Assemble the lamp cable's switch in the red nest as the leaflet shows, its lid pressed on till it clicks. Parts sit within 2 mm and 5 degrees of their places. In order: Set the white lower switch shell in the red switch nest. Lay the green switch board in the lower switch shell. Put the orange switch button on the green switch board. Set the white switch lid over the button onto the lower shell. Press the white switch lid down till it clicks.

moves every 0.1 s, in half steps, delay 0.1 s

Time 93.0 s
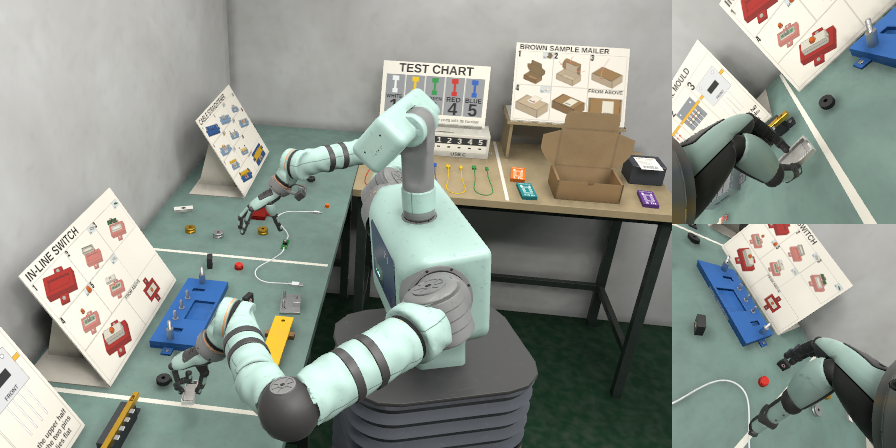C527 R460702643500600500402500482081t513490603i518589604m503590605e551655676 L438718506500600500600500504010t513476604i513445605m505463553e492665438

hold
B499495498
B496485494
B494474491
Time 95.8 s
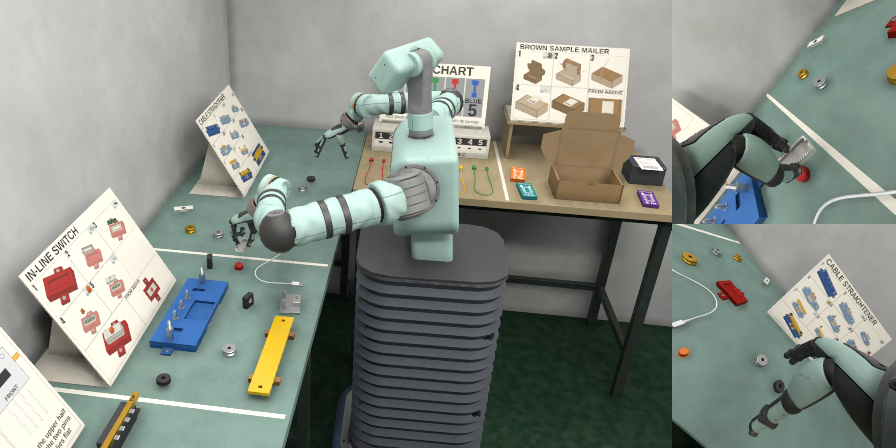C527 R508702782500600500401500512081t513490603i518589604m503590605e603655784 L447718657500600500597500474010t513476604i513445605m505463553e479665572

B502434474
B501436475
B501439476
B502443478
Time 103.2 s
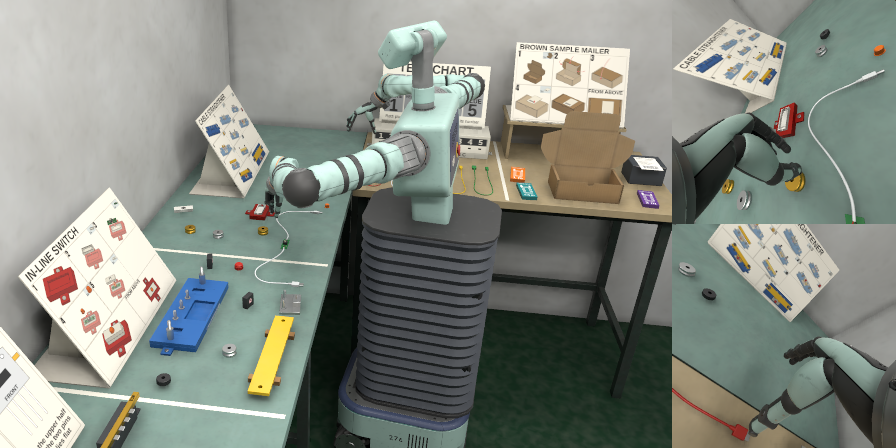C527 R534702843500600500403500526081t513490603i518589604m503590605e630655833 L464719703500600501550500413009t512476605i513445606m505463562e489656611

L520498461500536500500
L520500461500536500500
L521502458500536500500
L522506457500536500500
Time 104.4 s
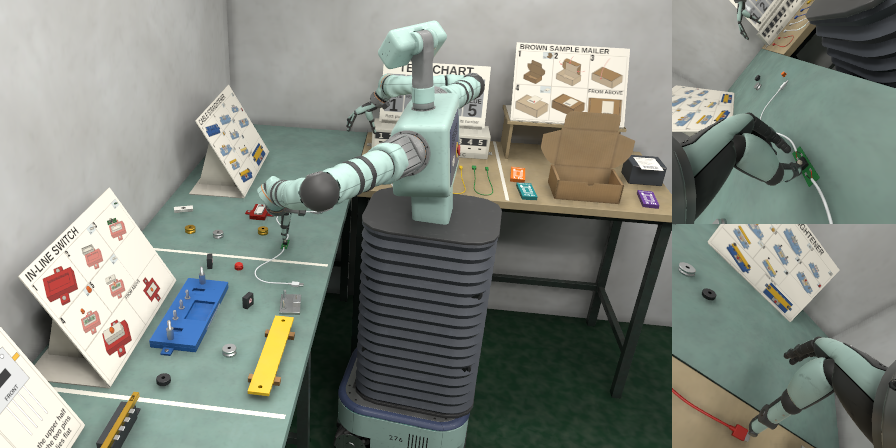C527 R534702843500600500403500526081t513490603i518589604m503590605e630655833 L473726683500600501490501400009t512476605i513445606m505463562e500653600

hold
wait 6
L499508499499500501500
L497520500
L497522500
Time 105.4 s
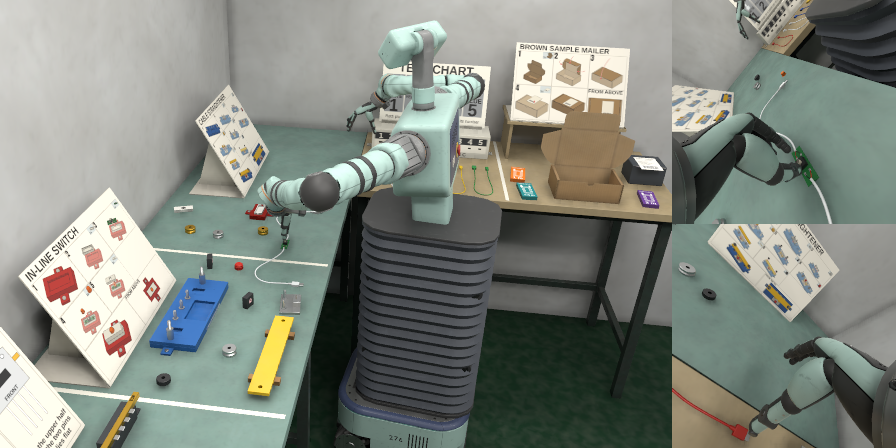C527 R534702842500600500403500526081t513490603i518589604m503590605e630655833 L473727683500600500490500400009t512476605i513445606m505463562e499654601

L499520499
L501514499
L501506499
L501500499
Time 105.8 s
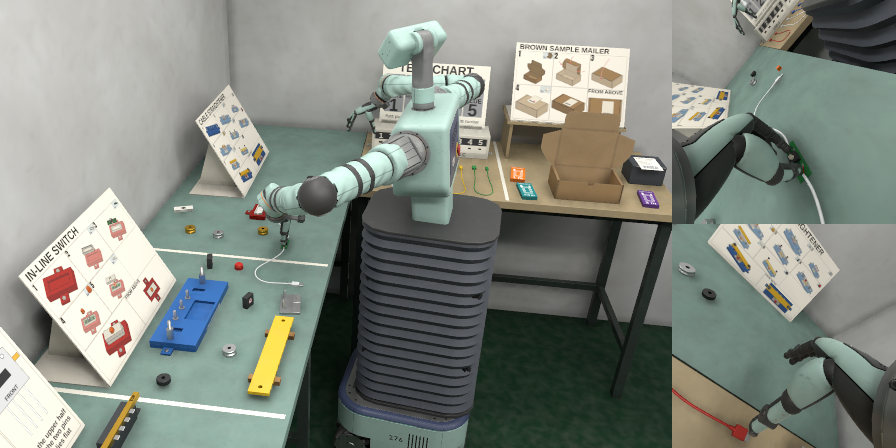C527 R534702843500600500403500526081t513490603i518589604m503590605e630655833 L473732683500600500490500400009t512476605i513445606m505463562e498657602

Lt500497500i500504500
Lt500494500i500506500
hold
Lt500495500i501507500
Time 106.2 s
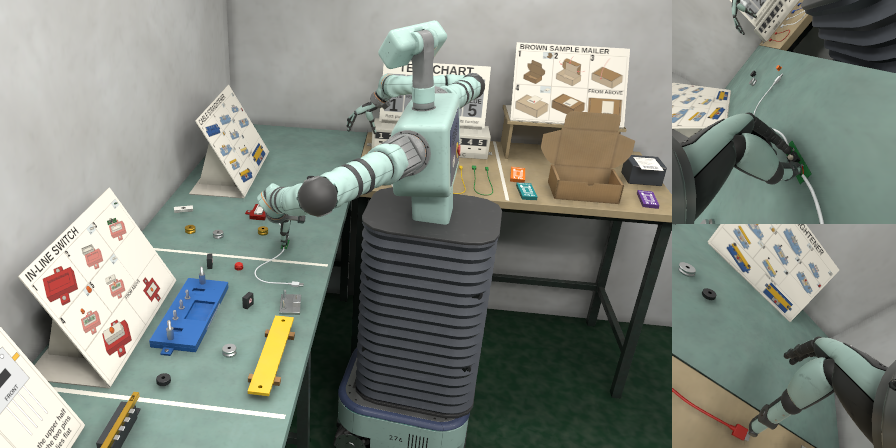C527 R534702843500600500403500526081t513490603i518589604m503590605e630655833 L473732683500600500490500400006t512474605i513447606m505463562e498657602

Lt501500500i501507500
Lt501496499i501504499
Lt501491497i501507496m500500499
Lt501487496i502511495m500500497
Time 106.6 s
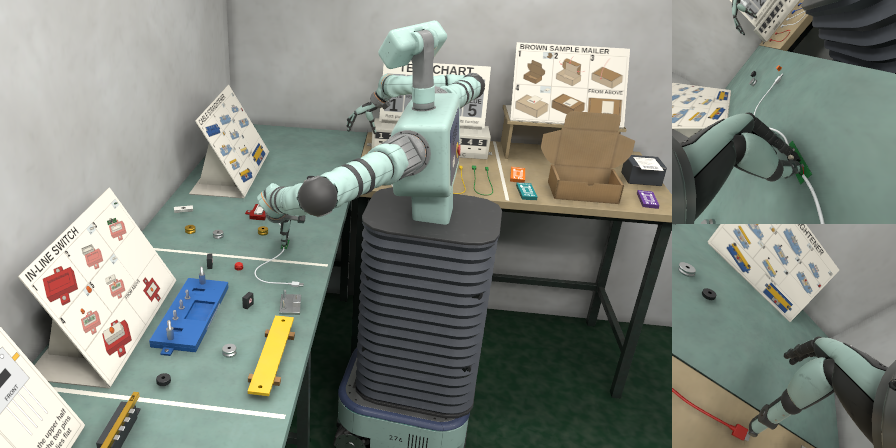C527 R534702843500600500403500526081t513490603i518589604m503590605e630655833 L473732683500600500490500400003t513473605i513451607m505463562e498657602

Lt501487496i502512495
Lm500500497
Li502511496m500500497
hold
hold
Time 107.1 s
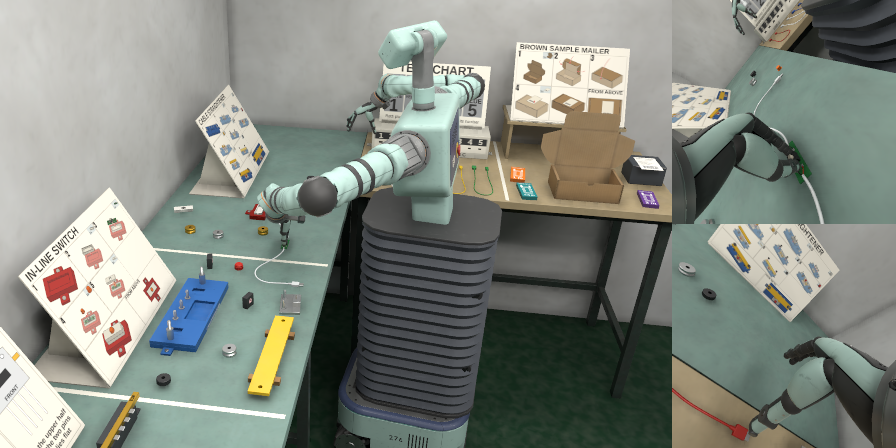C527 R534702843500600500403500526081t513490603i518589604m503590605e630655833 L473732683500600500490500400002t513472605i513451606m505463558e498657602

L499482499m500500497
L493464501499504499500
L476462509499508499500e483486517
L456470520499514496500m500500498
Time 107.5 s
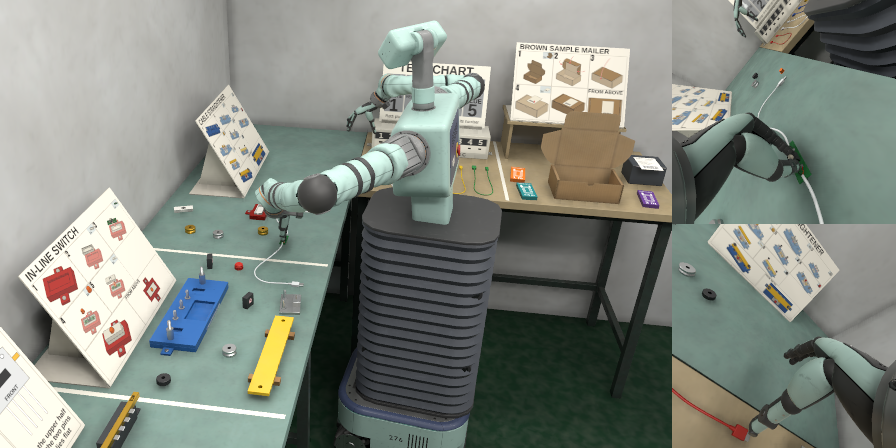C527 R534702842500600500403500526081t513490603i518589604m503590605e630655833 L471728683500600500488500401002t513472605i514451606m505463555e498655602

L440480536497522491500
L434490550497526489500
L442494564497522489500
L456494576497516489500
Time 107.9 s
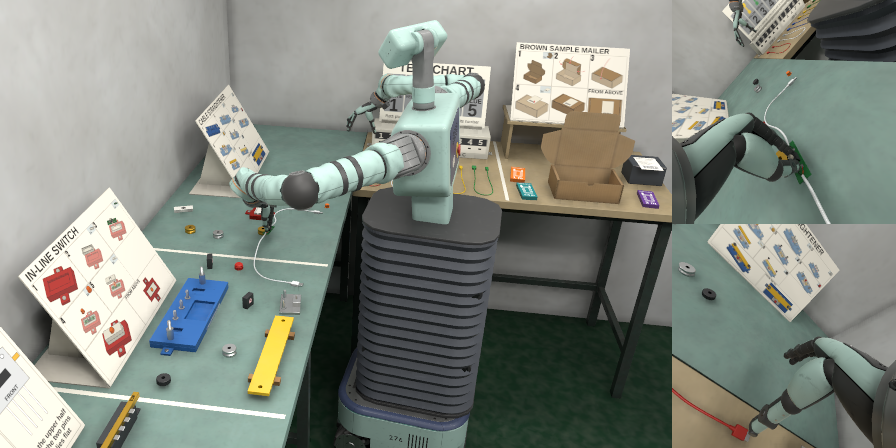C527 R534702843500600500403500526081t513490603i518589604m503590605e630655833 L458725692508600497472500404002t513472605i514451606m505463553e488659613

L470492582497504489500
L479492584496492487500
L484494587496482487500e472502580
L489494586497476489500
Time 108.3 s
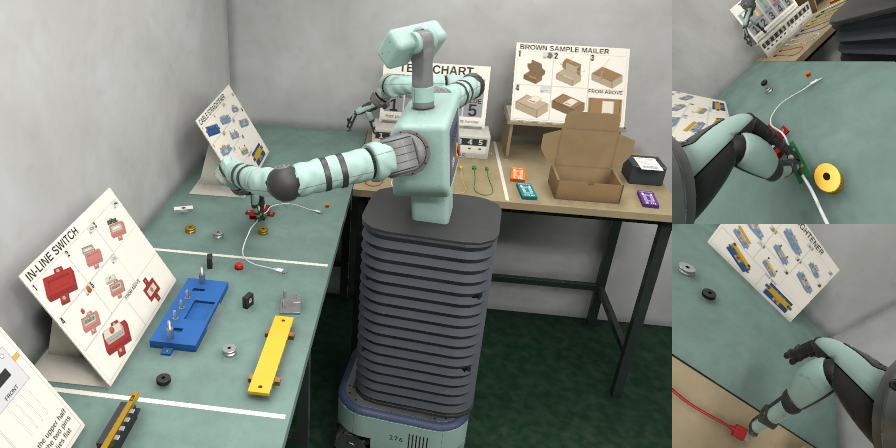C527 R534702843500600500403500526081t513490603i518589604m503590605e630655833 L452724711518598495471500404002t513472605i514451606m505463553e478663633

L489496580499478493500
L489500572500482494500
L493506551500488497500
L498510527500492500500
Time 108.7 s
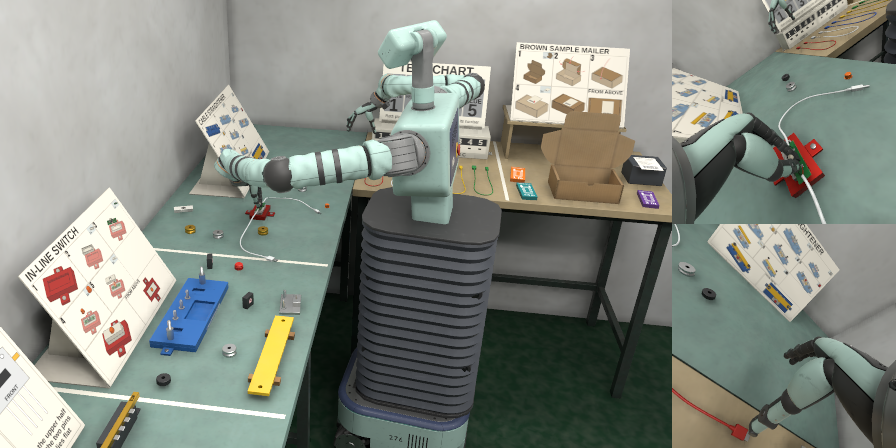C527 R534702843500600500403500526081t513490603i518589604m503590605e630655833 L449724728526597496485500401002t512472605i514451606m505463553e474664648

L498508510
L500504503
L501500499501500501500
hold
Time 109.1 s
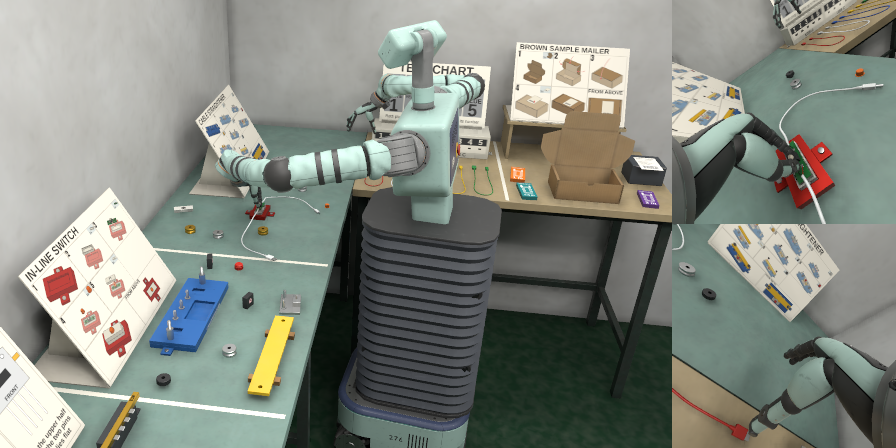C527 R534702843500600500403500526081t513490603i518589604m503590605e630655833 L449726731525597497487500401002t512472605i514451606m505463553e474666652

hold
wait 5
L501500499500498500500
L500500500500496500500
L500502500
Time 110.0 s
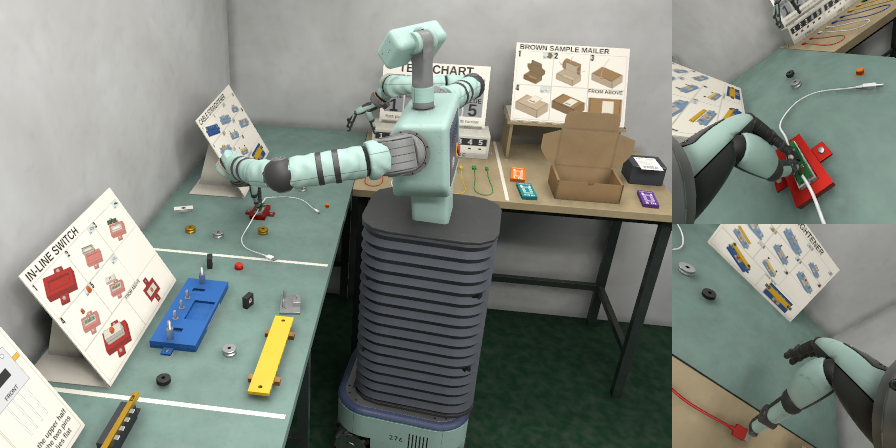C527 R534702843500600500403500526081t513490603i518589604m503590605e630655833 L449726731525597497488500401002t512472605i514451606m505463553e474666652

L501504499
L501502499
L499502499500500503500
L501502499501500513500
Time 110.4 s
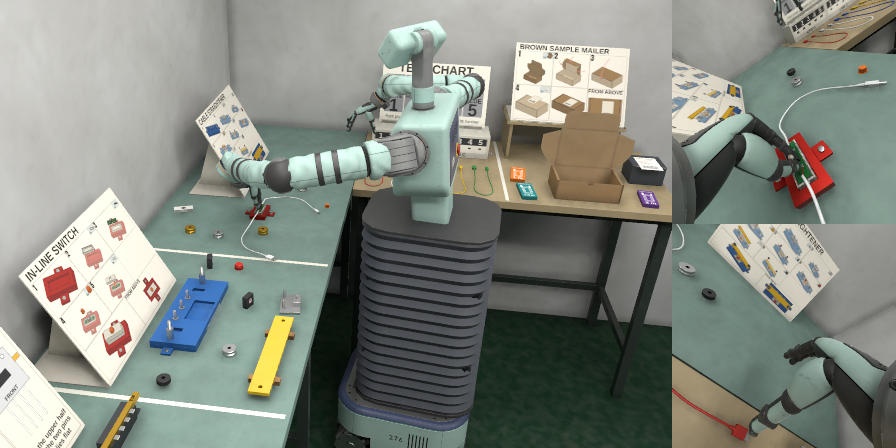C527 R534702843500600500403500526081t513490603i518589604m503590605e630655833 L449727731525597497489500401002t512472605i514451606m505463553e474667652

L506502497504500524500
L510502496504500530500e501482469
L510502496505500528500t501491497i501508497m500499499e500480475
L506500497503500517500t500497499i500503499m500500499
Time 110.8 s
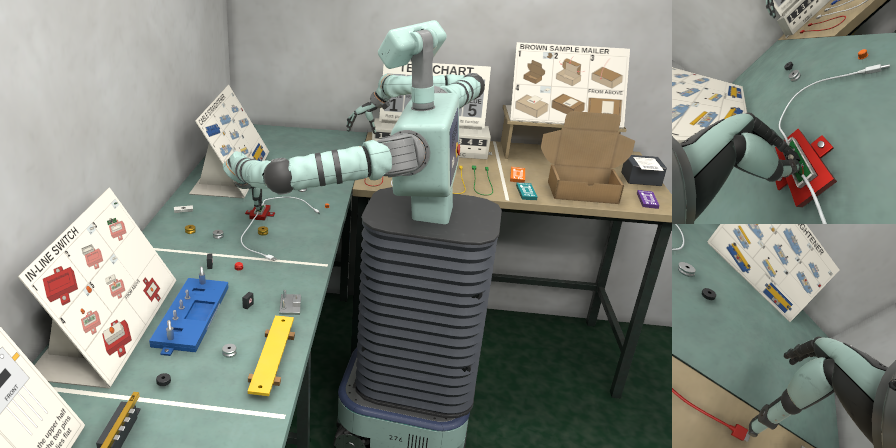C527 R534702843500600500403500526081t513490603i518589604m503590605e630655833 L449728731510599499489500401002t513472605i514451606m505463553e474665648

L503496497t500501500i500499500m500501500
Lt500501500i500499500m500501501
Lt500502500i500498500
Lt500502500i500498500
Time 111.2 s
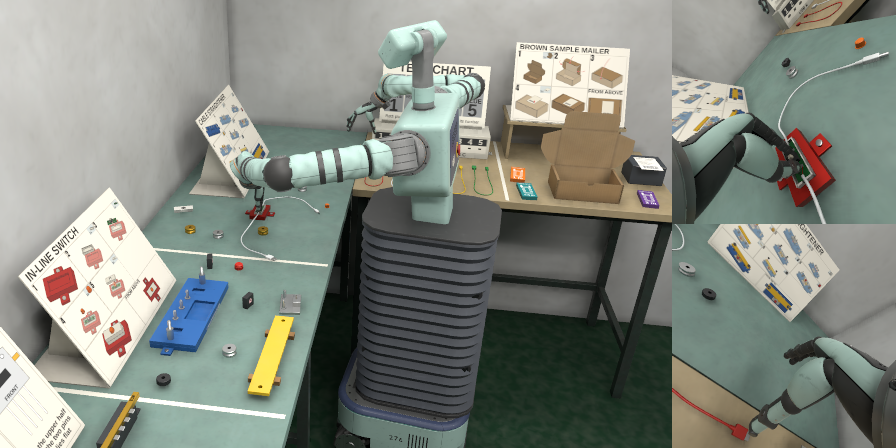C527 R534702843500600500403500526081t513490603i518589604m503590605e630655833 L449729731503600500489500401004t512473605i513449606m505463553e474663646

L501496499501500501500t500504500i500496500
Lt500502500m500500502
Lm500502503
L503496497i499500500m500500505
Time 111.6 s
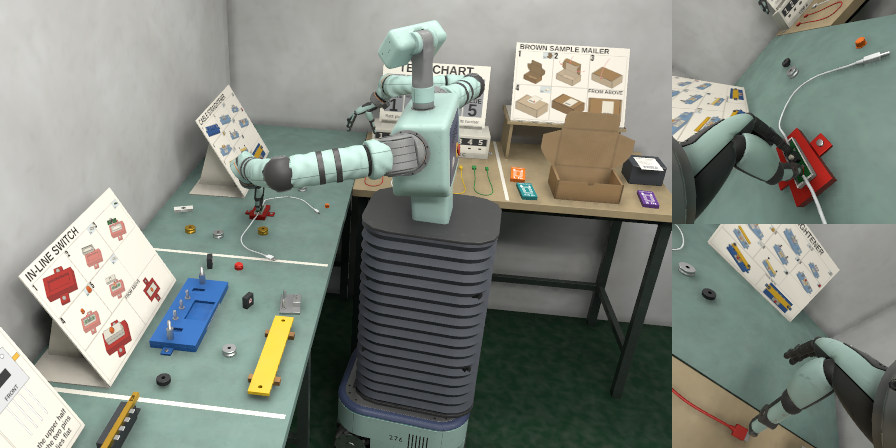C527 R534702843500600500403500526081t513490603i518589604m503590605e630655833 L449728731502600500489500401008t512476605i513446606m505463554e474663646

L507482493m500500504
L514466486m500500503
L533462471m500500502
L553466454m500500502
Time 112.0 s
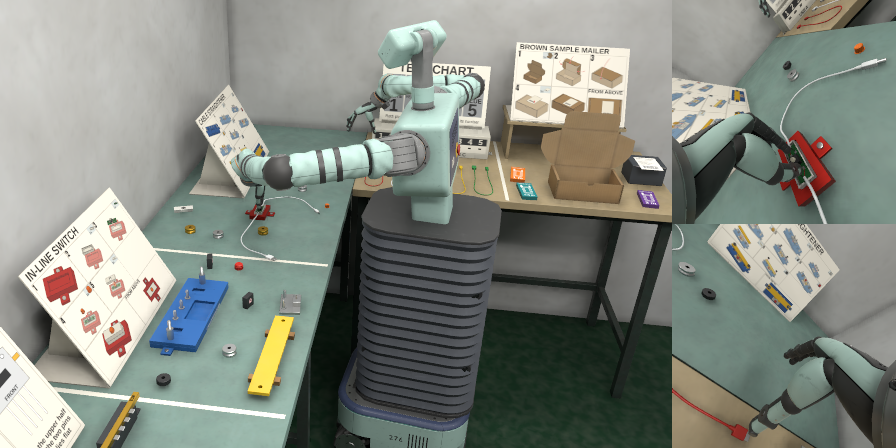C527 R534702843500600500403500526081t513490603i518589604m503590605e630655833 L451725730502600500489500401009t512476605i512445606m506464559e474660644

L565472443500500503500
L568478440m500500502
L557484450
L542490465m500499501
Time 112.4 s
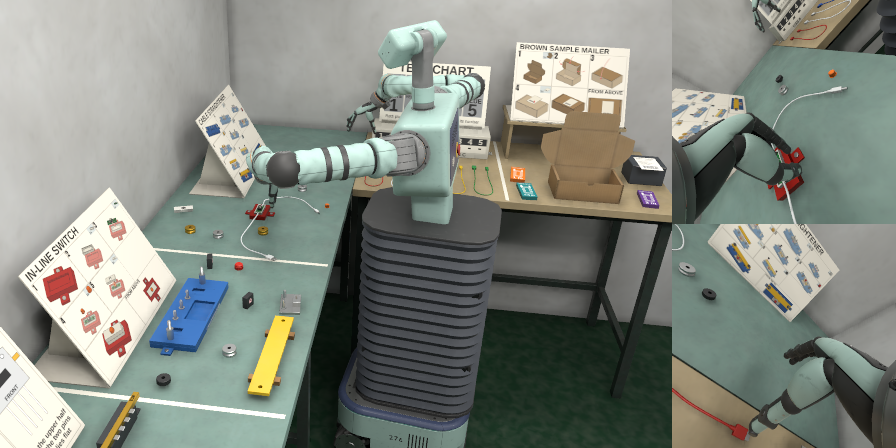C527 R534702843500600500403500526081t513490603i518589604m503590605e630655833 L463719719500600501489500401009t512476605i512446606m506464561e478653630

L522496482e507486485
Le501492496
hold
hold
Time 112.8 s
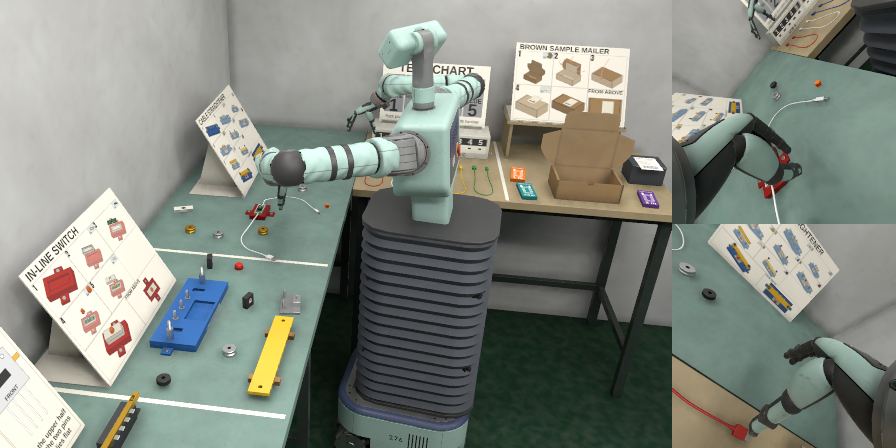C527 R534702843500600500403500526081t513490603i518589604m503590605e630655833 L468718715500600500489500401009t512476605i512446606m506464562e480650625

hold
B499501494
B498502483
L503496497 B498504472
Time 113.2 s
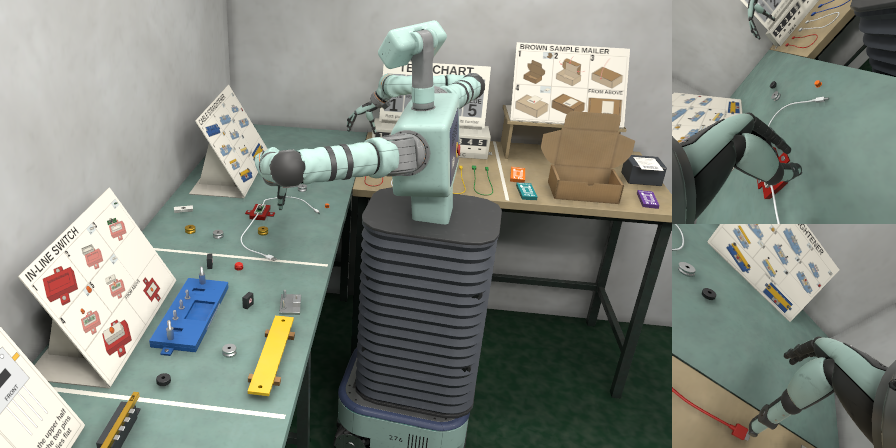C527 R535702843500600500404500527081t513490603i518589604m503590605e631655833 L469718715501600500489500401009t512476605i512446606m506463562e480650626

B497506461
B496507451
B495508443
B494509436
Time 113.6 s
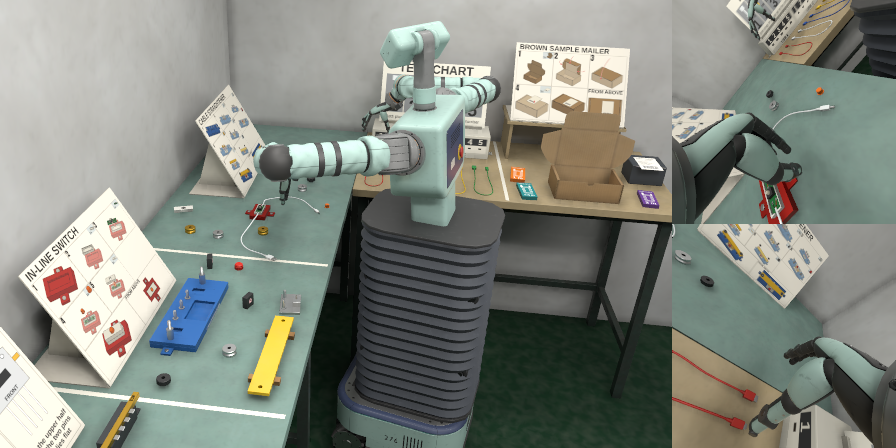C527 R551702844500600500407500538081t513490603i518589604m503590605e645655823 L470718725501600500477500403009t512476605i512446606m506463562e471650635

B494510429
B494511425
B493512423
B493511423
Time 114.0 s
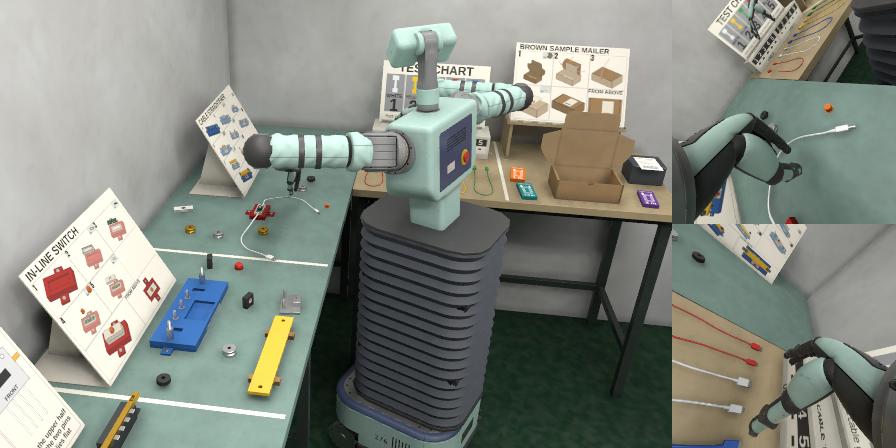C527 R581702842500600500417500556081t513490603i518589604m503590605e669655802 L477718743501600500457500410009t512476605i512446606m506463562e459650654

B494511425
B494511429
B494510433
B495508440
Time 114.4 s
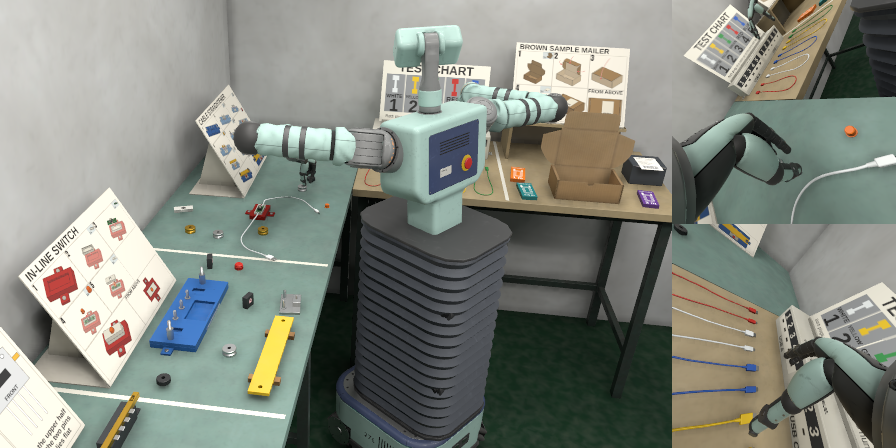C527 R612702833500600500432500574081t513490603i518589604m503590605e688655774 L488718760501600500438500422009t512476605i512446606m506463562e450650678

B496507448
B497506459
B497505469
B498503480
